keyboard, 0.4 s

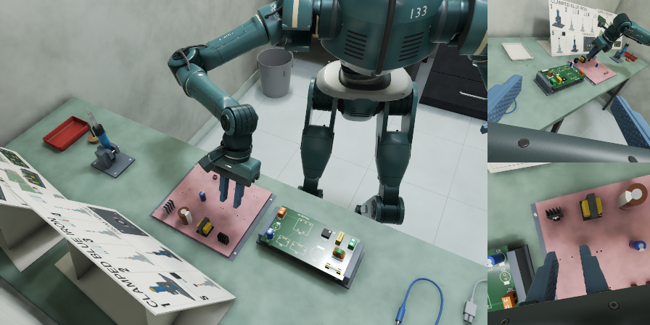R -87 686 502, -18 94 -27, -85 -1 53, 28. L 457 523 464, -96 24 -18, -20 -10 97, 110. Base. Camera 1562, -6 74 67, 100 8 0

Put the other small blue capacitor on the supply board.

R> a64 f11 w51 q12
